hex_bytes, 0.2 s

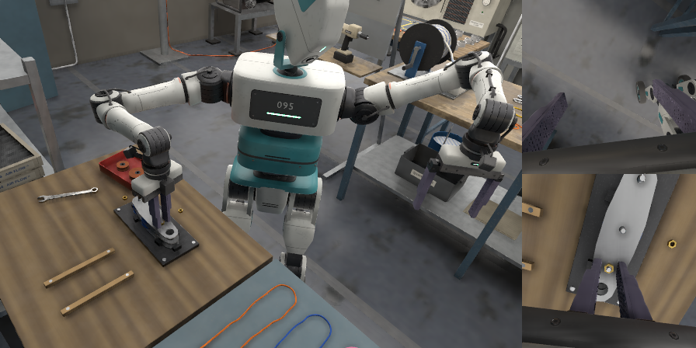R -203 775 763, 0 100 0, 59 0 81, 23. L 517 604 703, 0 100 0, -99 0 11, 128. Base. Camera 845, 6 61 79, 100 -9 0

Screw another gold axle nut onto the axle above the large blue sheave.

8017FF7497FE800675D1F800800800800800800000800800800
